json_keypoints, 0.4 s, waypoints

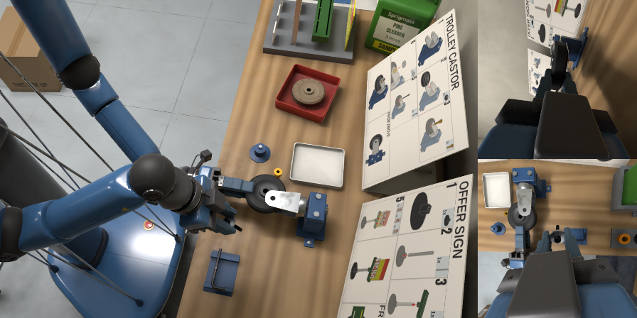R 512 -65 200, 49 9 -87, 18 -98 0, 29. L 528 68 76, 100 1 0, 0 0 -100, 24. Base. Camera 615 -342 962, -13 48 -87, 98 21 -3
{"right": {"points": [453.1, -76.2, 303.7, 507.7, -41.5, 199.8, 516.4, -89.4, 199.7]}, "left": {"points": [408.0, 66.9, 75.6, 528.1, 68.1, 53.5, 528.0, 68.0, 97.8]}, "base": [0.0, 0.0, 0.000]}

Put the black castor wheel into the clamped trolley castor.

{"right": {"points": [453.9, -76.6, 304.9, 510.9, -55.4, 200.9, 514.6, -75.1, 200.9]}, "left": {"points": [415.0, 60.4, 74.9, 535.1, 61.6, 65.4, 535.0, 61.5, 85.4]}, "base": [0.3, 0.6, 0.000]}
